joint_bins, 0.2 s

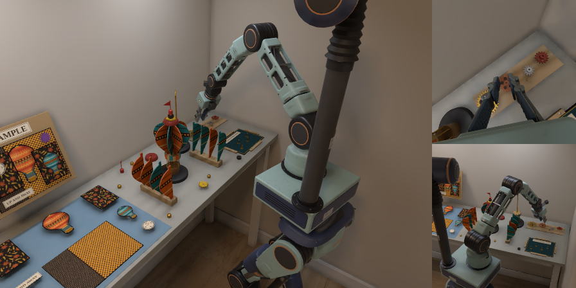R joints 9 47 0 91 1 12 -2, 713 -99 72, 50 -7 -86, -13 -99 0, 24. Torso joints 377. Base. Camera -421 797 794, 64 -57 -52, -65 -76 3

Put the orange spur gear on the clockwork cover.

128 128 128 128 128 128 128 44 128 128 128 128
